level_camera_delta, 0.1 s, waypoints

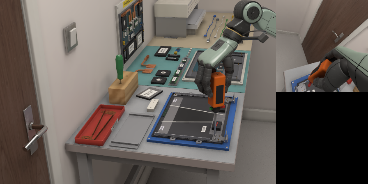R 222 564 1225, 1 100 -1, -92 0 -39, 35, tips 24 28 149, 30 82 150, 8 81 150, -13 51 67. Base. Camera 753, -2 42 91, 100 5 0

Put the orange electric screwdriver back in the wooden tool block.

R502493500500513500485t504547481i498477492m498480491 B500500500
